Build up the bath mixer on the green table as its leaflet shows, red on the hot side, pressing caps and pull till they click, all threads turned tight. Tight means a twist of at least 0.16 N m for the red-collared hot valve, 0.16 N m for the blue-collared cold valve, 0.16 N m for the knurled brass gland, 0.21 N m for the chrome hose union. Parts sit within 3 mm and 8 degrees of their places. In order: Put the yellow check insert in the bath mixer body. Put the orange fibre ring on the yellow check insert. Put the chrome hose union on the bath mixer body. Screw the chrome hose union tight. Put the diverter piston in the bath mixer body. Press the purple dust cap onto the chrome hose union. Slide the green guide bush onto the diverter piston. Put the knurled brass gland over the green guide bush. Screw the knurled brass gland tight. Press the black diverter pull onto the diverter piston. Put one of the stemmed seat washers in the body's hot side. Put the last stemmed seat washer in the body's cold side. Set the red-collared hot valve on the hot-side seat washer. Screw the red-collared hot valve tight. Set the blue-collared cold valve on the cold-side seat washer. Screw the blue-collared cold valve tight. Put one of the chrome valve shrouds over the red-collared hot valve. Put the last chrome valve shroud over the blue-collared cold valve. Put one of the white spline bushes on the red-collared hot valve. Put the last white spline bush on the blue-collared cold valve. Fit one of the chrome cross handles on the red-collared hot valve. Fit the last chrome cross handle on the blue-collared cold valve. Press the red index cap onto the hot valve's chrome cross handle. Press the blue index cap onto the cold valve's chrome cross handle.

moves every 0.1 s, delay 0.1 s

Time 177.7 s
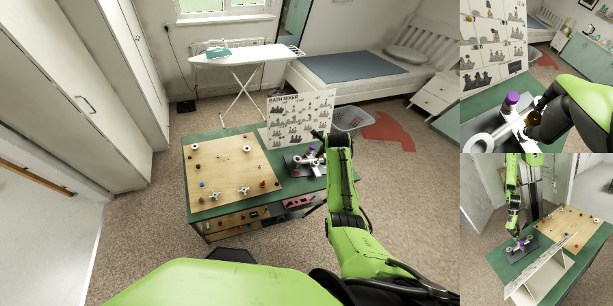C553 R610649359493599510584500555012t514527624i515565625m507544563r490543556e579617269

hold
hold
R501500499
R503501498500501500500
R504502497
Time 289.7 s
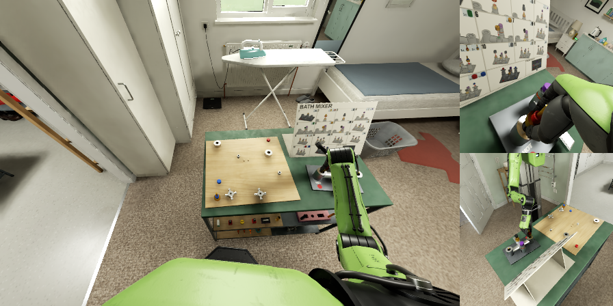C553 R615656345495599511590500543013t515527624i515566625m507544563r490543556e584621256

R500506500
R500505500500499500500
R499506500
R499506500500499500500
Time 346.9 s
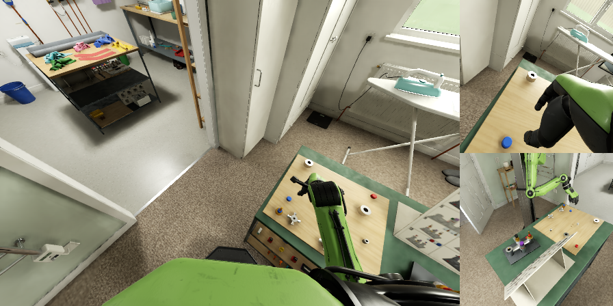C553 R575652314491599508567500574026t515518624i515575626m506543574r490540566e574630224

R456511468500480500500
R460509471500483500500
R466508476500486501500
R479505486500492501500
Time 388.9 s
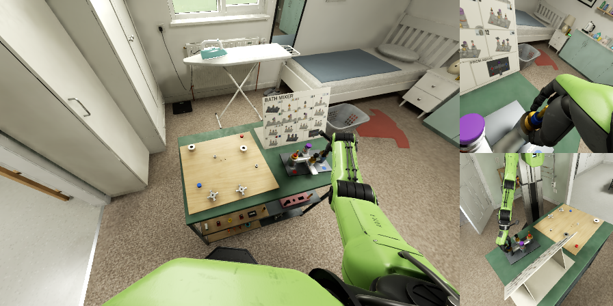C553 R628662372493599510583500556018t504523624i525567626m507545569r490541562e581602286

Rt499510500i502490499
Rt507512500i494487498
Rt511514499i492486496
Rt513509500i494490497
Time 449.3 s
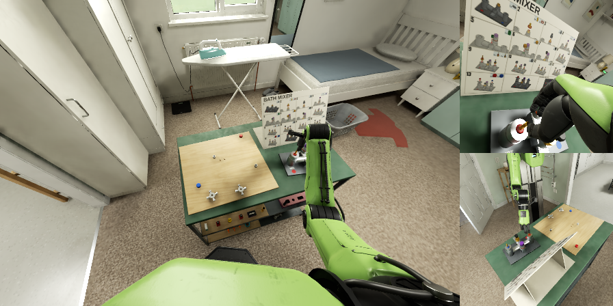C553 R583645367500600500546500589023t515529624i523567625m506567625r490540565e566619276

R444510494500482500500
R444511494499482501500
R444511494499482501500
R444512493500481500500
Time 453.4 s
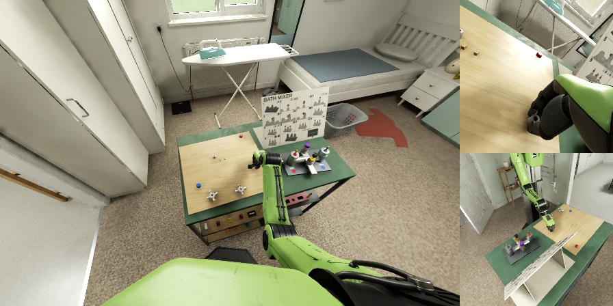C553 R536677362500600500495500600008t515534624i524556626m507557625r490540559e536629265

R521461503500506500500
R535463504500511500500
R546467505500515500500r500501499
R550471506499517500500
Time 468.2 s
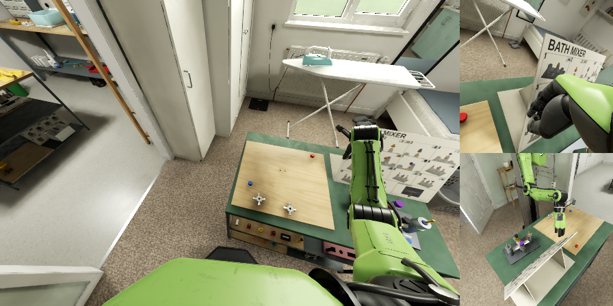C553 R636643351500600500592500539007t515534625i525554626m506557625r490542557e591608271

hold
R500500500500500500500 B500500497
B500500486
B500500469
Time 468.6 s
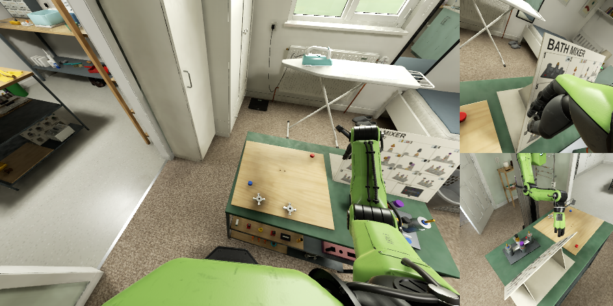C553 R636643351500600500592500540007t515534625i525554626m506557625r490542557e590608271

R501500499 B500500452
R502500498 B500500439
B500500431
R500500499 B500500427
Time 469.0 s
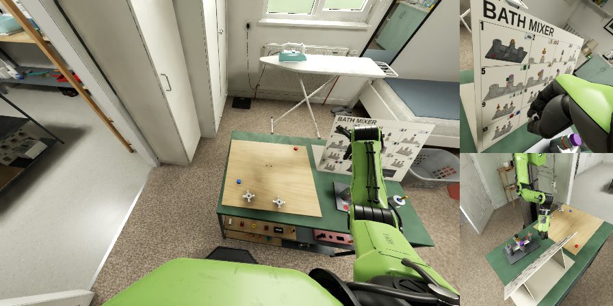C553 R636643351500600500592500539007t515534625i525554626m506557625r490542557e589608273

R499500500500500500500 B500500427
B500500431
B500500439
B500500451
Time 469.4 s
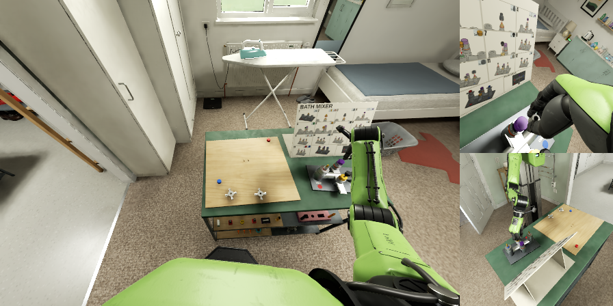C553 R636643351500600500592500539007t515534625i525554626m506557625r490542557e591608271

B500500466
R499499501 B500500483
R498499501
R498500501
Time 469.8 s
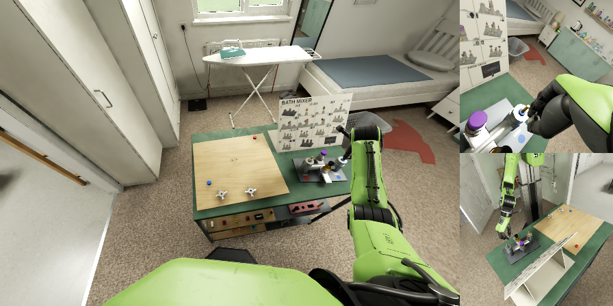C553 R636643351500600500592500539007t515534625i525554626m506557625r490542557e590608271

hold
hold
hold
R508501506500499500500
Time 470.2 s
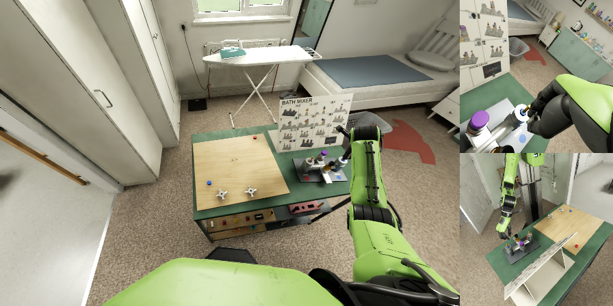C553 R636643351500600500592500540007t515534625i525554626m506557625r490542557e591608271

R516503512500497500500
R518504514500497500500
R515504511500497500500
R509501505
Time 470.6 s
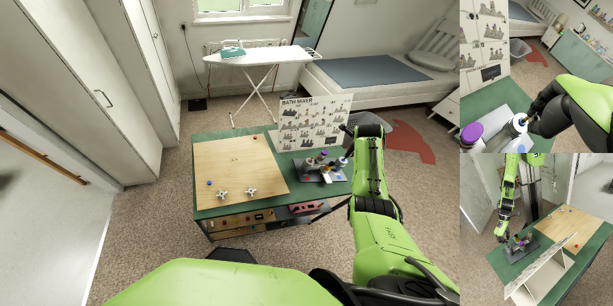C553 R642645355500600500591500543007t515534625i525554626m506557625r490542557e591604275

hold
R500499499
hold
hold
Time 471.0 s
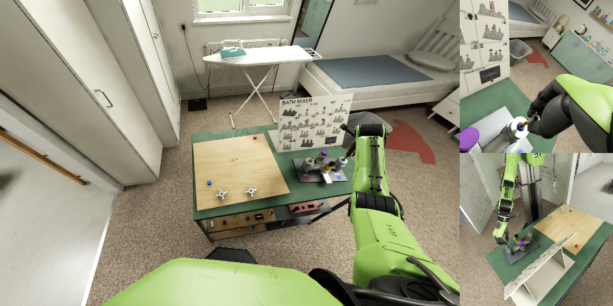C553 R643645356500600500590500543007t515534625i525554626m506557625r490542557e591602277

hold
R501500500
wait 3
R500501500
R499503501500499500500
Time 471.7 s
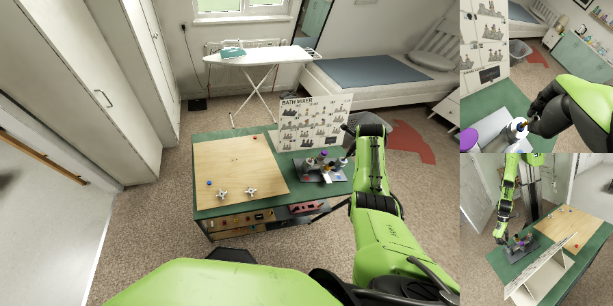C553 R644645356500600500590500543007t515534625i525554626m506557625r490542557e591602277

R498504502
R498505501500499500500
R499505500500499500500
R500506500
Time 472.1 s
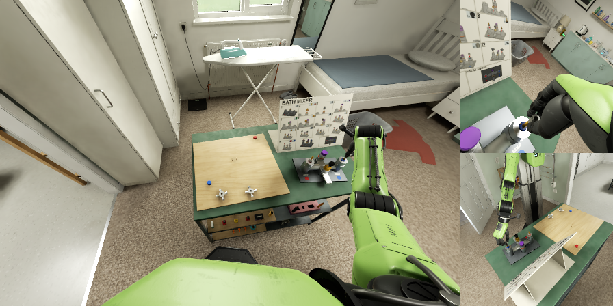C553 R643647357500600500589500545007t515534625i525554626m506557625r490542557e591602278

R500506500500499500500
R500508500
R500508499
R500506499500499500500i498493498
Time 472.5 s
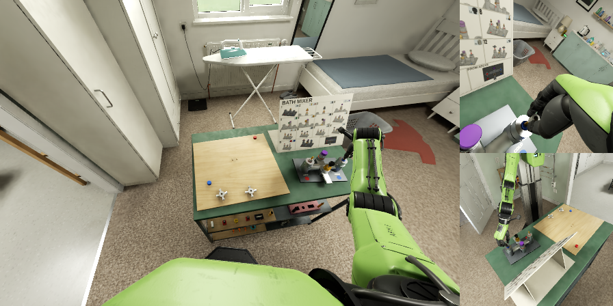C553 R643650357500600500589500546006t515534625i525555626m506557625r490542557e590603277

R499505499
R499506500
R500507500
R500506500500499500500
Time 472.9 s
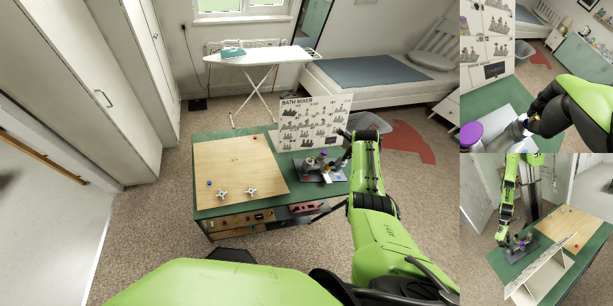C553 R643652357500600500589500546006t515535625i525555626m506557625r490542557e590603277

R500505499
R499506499
R499506499500499500500
hold
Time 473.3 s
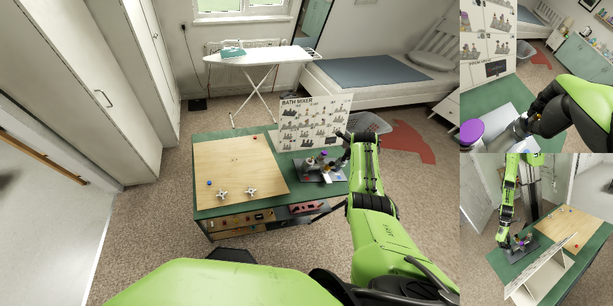C553 R643654357500600500588500547006t515535625i525554626m506557625r490542557e590603278

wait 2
Rt501506498i498495498m500497499
Rt500501500i500499500m500499500
Rt500499500i500501500m500501500
Rt500498500i500502500m500502500
R500500500t500496500i500504500m500504500
Rt500495500i500506500m500505500r500500501
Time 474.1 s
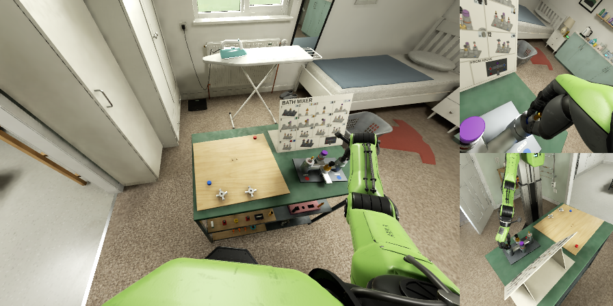C553 R643655357500600500588500548010t515533625i525557627m507560626r490542557e589604277

Rt500493500i499511499m500509500r500499504
Rt500496500m500506500r500499505
Ri499506499r500499506
Ri499501500r500499505
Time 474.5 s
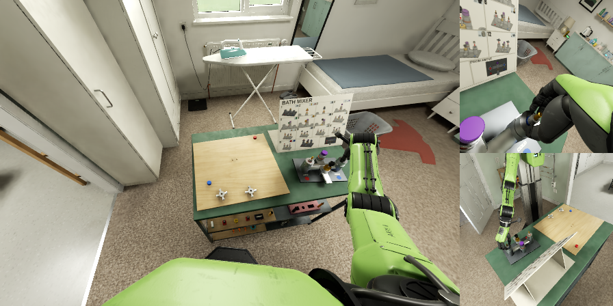C553 R643655357500600500588500548026t515527625i524567626m507568626r490541561e589604278

hold
Ri500499500
R500496500500501500500r500500501
R500486500500502500500
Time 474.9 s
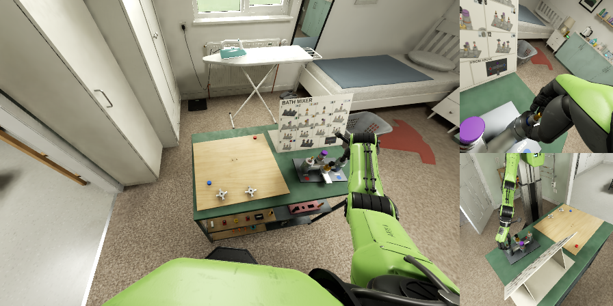C553 R643655357500600500588500548026t515526625i524567626m507568626r490540565e589604278

R500475500500503500500
R500471500500503500500
R500475499500503500500
R500485500
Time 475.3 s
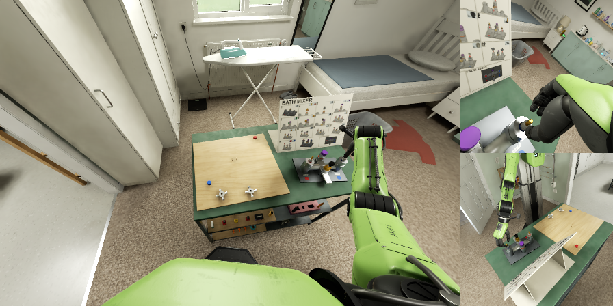C553 R643644357500600500590500544026t515526625i524567625m507568626r490540566e591602278

hold
hold
hold
B500500502
B500500513
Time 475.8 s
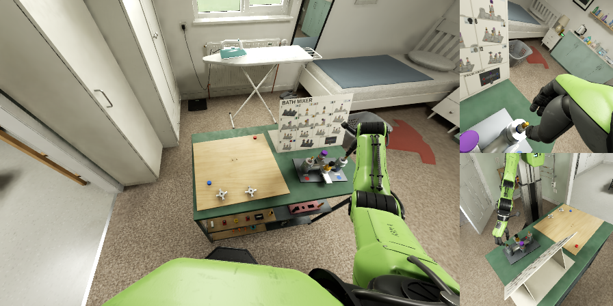C553 R643643357500600500590500543026t515526625i524567625m507568626r490540566e591602278

B500500529
R498500501 B500500539
B500500535
B500500520
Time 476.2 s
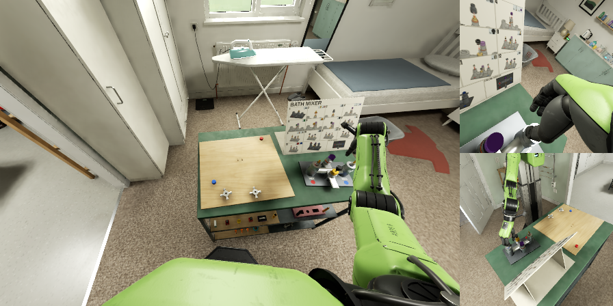C553 R643643357500600500590500544026t515526625i524567625m507568626r490540566e591602278

R502500498
hold
hold
hold
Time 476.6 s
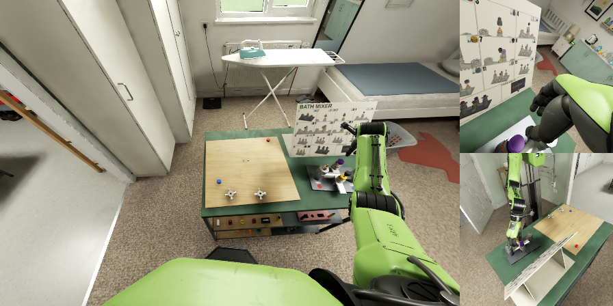C553 R643643357500600500590500543026t515526625i524567625m507568626r490540566e591602278

hold
Rt500499500i500502501m500499499
Rt500492501i499510502m499492494
Rt500479502i497524502m498479478
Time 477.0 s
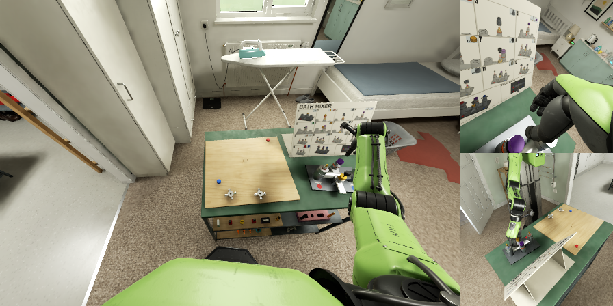C553 R643643357500600500590500543026t515526625i524568626m507568626r490540566e591602278

R500500500t500469500i494531499m499477462
Rt500470497i495527496m498486461
Ri495517496m500497475
Rm501499490
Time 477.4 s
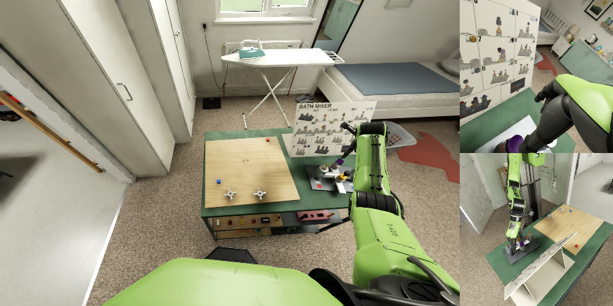C553 R643643357500600500590500543059t515497626i520599626m504543588r490540566e591602278

Ri497504498m501499494
Rm501499495
Rt500499500
hold
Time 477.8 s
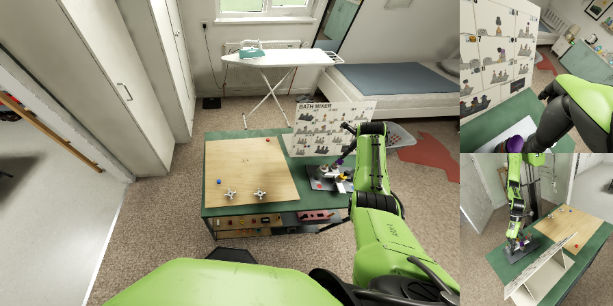C553 R643643357500600500590500543069t515488623i516602625m506543576r490540566e591602278

R498494499500501500500t500511501i500494500
R492480497501503500500t500513501i500489500
R481475493502505501500t500514501
R465488487503504501500i500489500
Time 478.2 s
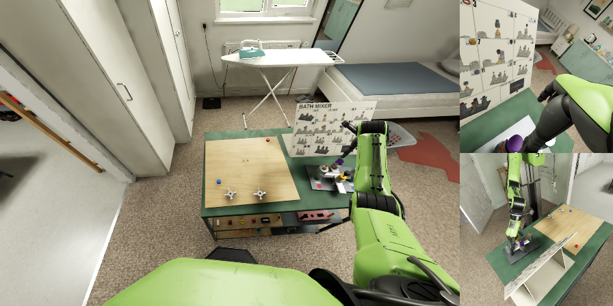C553 R641638356500600501591499541054t515499626i515593626m506543574r490540566e591603276

R453505483503502502500t500506499i500488500
R448515481504500503500t500510500i500487500
R447517481504497503500t500511500i500489500
R447519482504494503500t500510500i500495500
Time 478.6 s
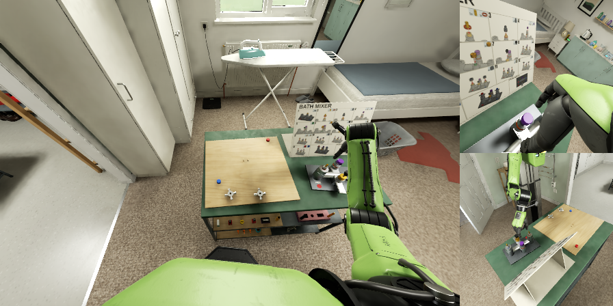C553 R625639350498600506592499538040t515507625i515580625m506543574r490540566e589612268

R447519482504491503500t500509500i500496500
R447519482504489503500t500504499i500493499
R446518482504487503500t500499500i500498500
R446518483504486503500t500502500i500497500
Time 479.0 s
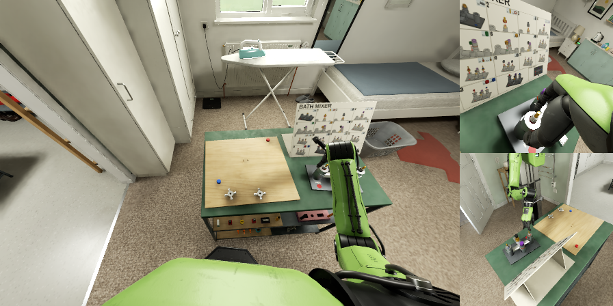C553 R604646343494599512587499549025t515518625i515573625m506543574r490540566e582622254

R447518483503485504500t501514498i501489498m500501498r500500498
R447519483503485504500t500501500i500501500m500501500r499500500
R447518483503485504500t500499500i499504500r500500501
R447518482504485504500i499508501r500500501
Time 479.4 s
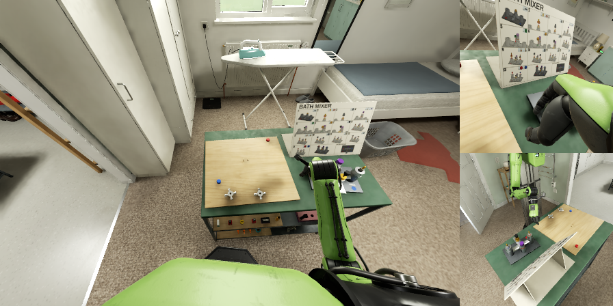C553 R580654335486598515574500568017t515524624i516568625m506544573r490540565e568632238

R447518482504485504500
R447518482503486504500
R447518483502487504500
R447518483502488505500
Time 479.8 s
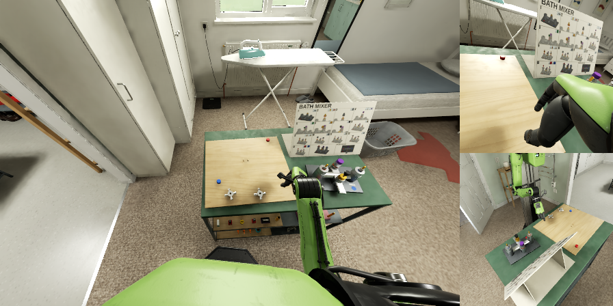C553 R558661328478596516558500581023t515520624i515573625m506544574r490540566e552636227

R450517483503489504500
R456514485503491504500
R467510489501494503500
R482505495
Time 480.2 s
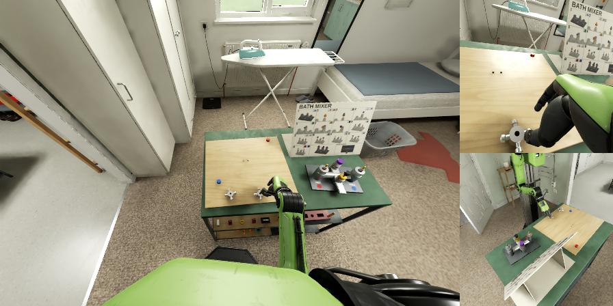C553 R541667322472595516547499588023t515520624i515573625m506544574r490540566e539636220

R494502499500499501500
hold
hold
hold
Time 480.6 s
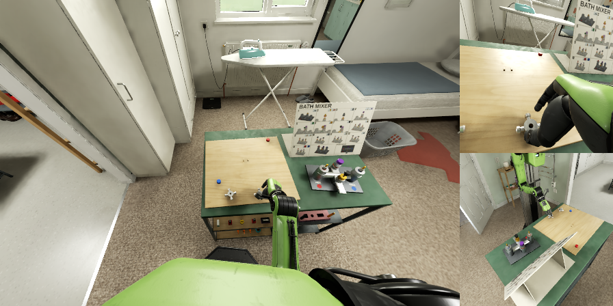C553 R537669321470594515545500590023t515520624i515573625m506544574r490540566e534635218

R499499500
R499500500
R499500500
R499500500
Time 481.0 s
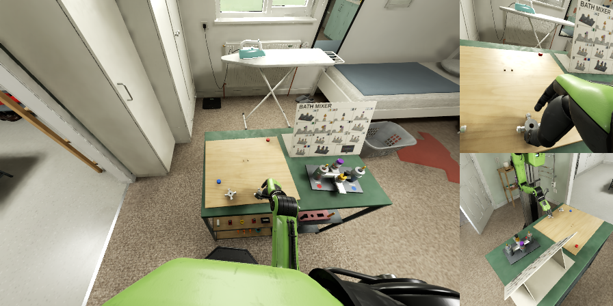C553 R536669321469594515545500590023t515520624i515573625m506544574r490540566e534635218

hold
hold
R501509500
R501517500500501500500
R501520500
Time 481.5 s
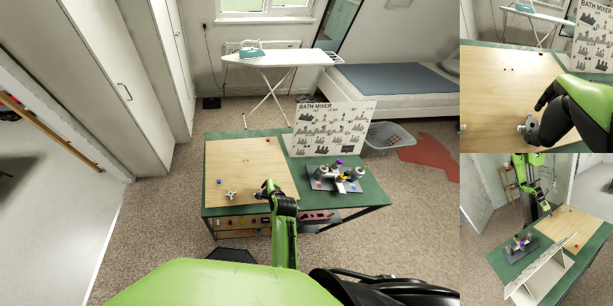C553 R536671321470594515545500589023t515520624i515573625m506544574r490540566e534635218

R500517500
R500510500
R500504499
hold
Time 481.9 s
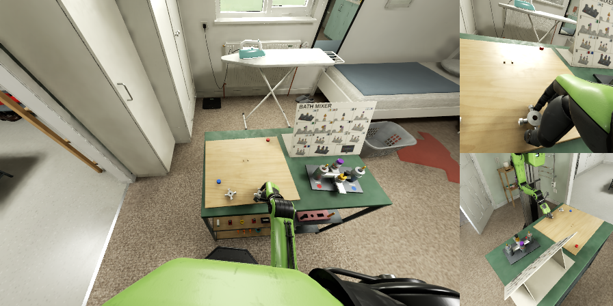C553 R536676321469594515545500589023t515520624i515573625m506544574r490540566e534635218

hold
Rt500505500i500496500
hold
Rt500505500i500495500
Rt500504500i500495500
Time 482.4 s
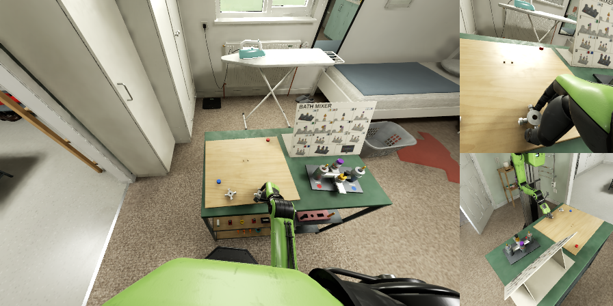C553 R536676320469594515545500589018t515524624i515570625m506544574r490540566e534635217

Rt500504500i500495500
Rt500504500i500495500
Rt500501500i499500500
Rt500503499i500496499
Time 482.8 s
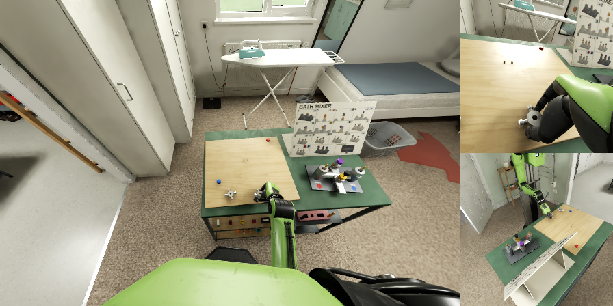C553 R536676321469594515545500589014t515527625i515567626m506544574r490540566e534635217

Rt500508498i501491498m500500497r500500497
Rt500511497i502488497
Rm500500497r500500497
Rt501512497i502488497m500500497r500500497
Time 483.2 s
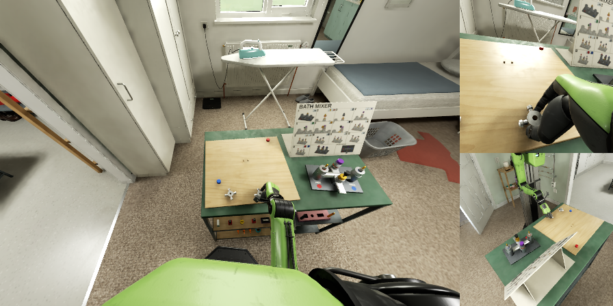C553 R536676320469594515545500589012t515528624i515565625m506544571r490540563e534635217

Rm500500497
Rm500500497r500500497
Rm500500497r500501497
R500497501
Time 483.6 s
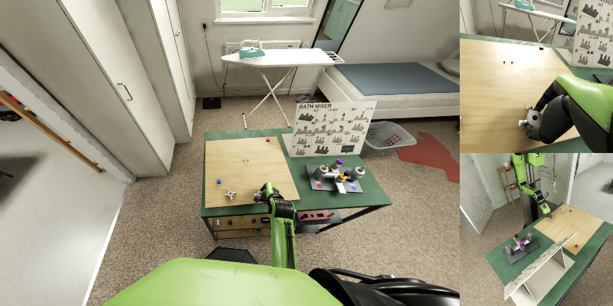C553 R536676320469594515545500589012t515528624i516565626m506544567r490540560e534635217

R502484501m500500497r500501497
R506470502500501500500
R520465506500505500500m500500497r500501498
R534469511500510500500
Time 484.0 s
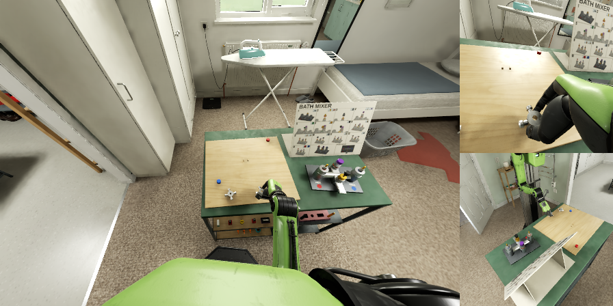C553 R538669321470594516546500589012t515528624i516565626m507544565r490541557e535635218

R545475515500514500500
R549481515500516500500
R550483515500517500500
R550484515500518500500
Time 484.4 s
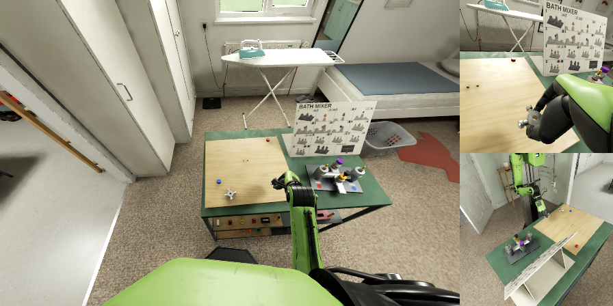C553 R556659327473594521563500578012t515528624i516565626m507544563r490542556e551636225

R551483515500518500500
R551484515500518499500
R551484516500518499500t503512497m500501499r500501500
R551484516500519500500
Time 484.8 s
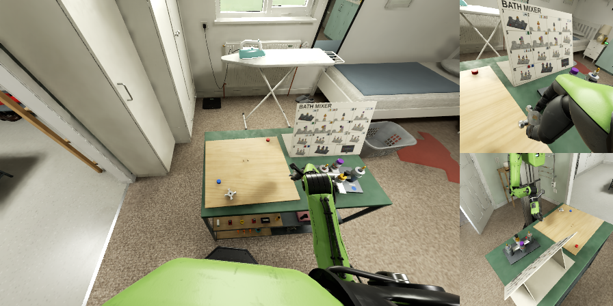C553 R577653333479594528581500559012t515528624i516565626m507544563r490542556e568632233

R550483515500519500500
R550483515500519499500
R551483515500518499500
R550485514500517500500
